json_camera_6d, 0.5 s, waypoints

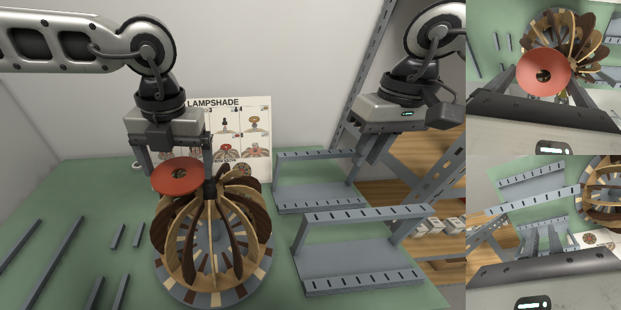R 256 7 367, 0 78 62, -100 5 -7, 20. L -104 29 364, -1 78 62, 100 4 -4, 104. Base. Head 2 38. Camera 506, 0 -78 -62
{"right": {"position": [0.256, 0.007, 0.367], "rotation": [0.084, 0.622, -0.778, -0.996, 0.053, -0.065], "gripper": 0.020}, "left": {"position": [-0.104, 0.029, 0.364], "rotation": [0.060, -0.621, 0.782, 0.998, 0.043, -0.043], "gripper": 0.104}, "base": [0.000, 0.000, 0.000], "head": [0.042, 0.669]}

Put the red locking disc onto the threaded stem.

{"right": {"position": [0.256, 0.007, 0.367], "rotation": [0.085, 0.622, -0.778, -0.996, 0.052, -0.066], "gripper": 0.020}, "left": {"position": [-0.050, 0.033, 0.368], "rotation": [0.061, -0.617, 0.785, 0.998, 0.038, -0.047], "gripper": 0.094}, "base": [0.000, 0.000, 0.000], "head": [0.042, 0.669]}
